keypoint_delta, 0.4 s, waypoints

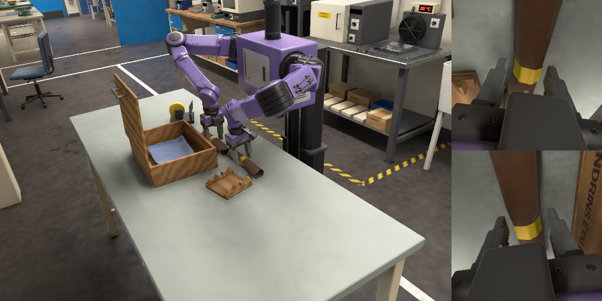R -108 730 1437, 0 100 0, -87 0 -50, 55. L 12 730 1249, 11 99 6, 85 -12 51, 53. Base. Camera 1644, -4 48 87, 100 8 0

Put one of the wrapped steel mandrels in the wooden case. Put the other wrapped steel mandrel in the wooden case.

R500512500500499500500499500 L502512501 B500500499
